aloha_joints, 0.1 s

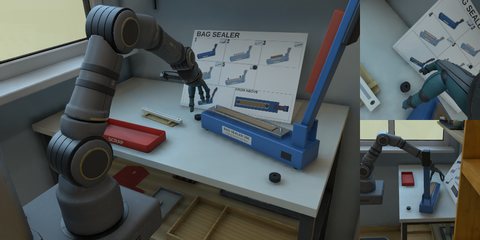R joints 10 24 13 99 -14 21 11, 582 20 61, 1 0 -100, 100 1 1, 80, tips 13 -7 104, 17 84 106, 3 88 105. Torso joints 436. Base. Camera -280 -479 484, 75 50 -43, 53 -85 -7
[0.177, 0.412, 0.231, 1.727, -0.249, 0.369, 0.200, 0.99, 0.013, -0.007, 0.104, 0.017, 0.084, 0.106, 0.003, 0.088, 0.105, 0.436, 0.000, 0.000, 0.000]

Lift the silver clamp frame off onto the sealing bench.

[0.280, 0.338, 0.257, 1.748, -0.180, 0.426, 0.131, 0.79, 0.013, 0.000, 0.104, 0.018, 0.075, 0.105, 0.003, 0.076, 0.105, 0.436, 0.000, 0.000, 0.000]
